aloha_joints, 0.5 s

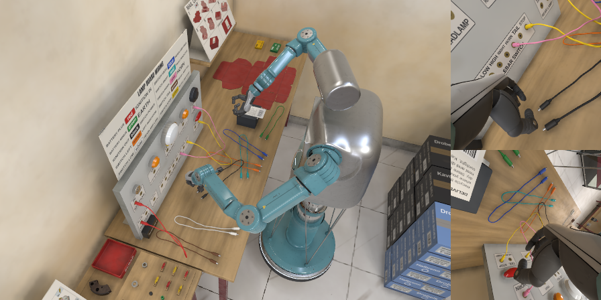R joints 112 58 -126 122 51 -27 -66, 515 -194 206, 92 7 -39, -32 69 -64, 13, tips 17 27 106, 18 66 108, 6 44 74. L joints 52 41 -57 86 50 -59 16, 550 226 50, -10 4 -99, -92 38 10, 12, tips 17 -28 106, 18 -66 107, 6 -43 74. Torso joints 355. Base. Camera 155 975 1329, 20 -61 -77, -95 -32 0
[0.900, 0.707, -1.002, 1.503, 0.874, -1.024, 0.287, 0.12, 0.017, -0.028, 0.106, 0.018, -0.066, 0.107, 0.006, -0.043, 0.074, 1.959, 1.005, -2.207, 2.134, 0.889, -0.471, -1.150, 0.13, 0.017, 0.027, 0.106, 0.018, 0.066, 0.108, 0.006, 0.044, 0.074, 0.355, 0.000, 0.000, 0.000]

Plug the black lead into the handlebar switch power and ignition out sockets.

[0.855, 0.667, -1.019, 1.451, 0.824, -0.963, 0.292, 0.13, 0.017, -0.027, 0.106, 0.018, -0.066, 0.107, 0.006, -0.043, 0.074, 1.958, 1.004, -2.207, 2.134, 0.889, -0.472, -1.150, 0.13, 0.017, 0.027, 0.106, 0.018, 0.067, 0.107, 0.006, 0.043, 0.073, 0.355, 0.000, 0.000, 0.000]
